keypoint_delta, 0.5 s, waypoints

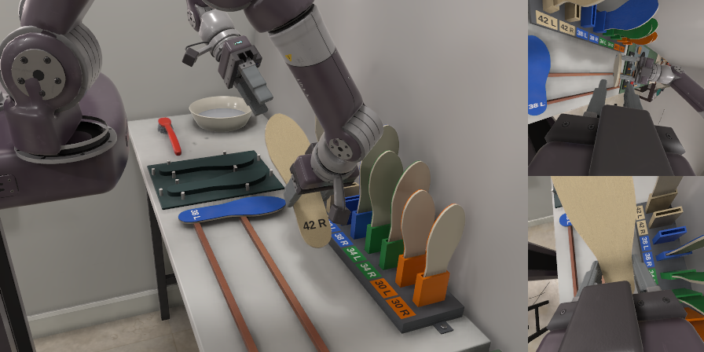R 77 449 803, -22 77 60, 94 1 34, 56. L -4 327 943, 50 62 -61, 21 -76 -61, 34. Base. Camera 598, 0 46 89, 100 0 0

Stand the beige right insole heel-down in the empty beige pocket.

R500500500504500502495500499 L500500500500500501500500501 B522446500
